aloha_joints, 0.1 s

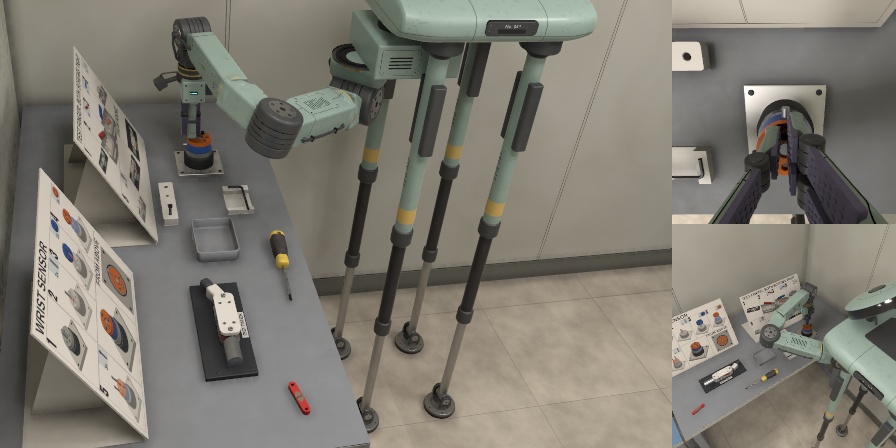R joints -50 100 75 125 73 96 -76, 593 -90 101, 0 0 -100, -2 -100 0, 5. Torso joints 587. Base. Camera 815 1570 1075, -28 -76 -59, -96 27 11
[-0.876, 1.748, 1.310, 2.177, 1.276, 1.679, -1.318, 0.05, 0.587, 0.000, 0.000, 0.000]

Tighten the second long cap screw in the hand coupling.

[-0.870, 1.723, 1.304, 2.175, 1.292, 1.698, -0.781, 0.06, 0.588, 0.000, 0.000, 0.000]
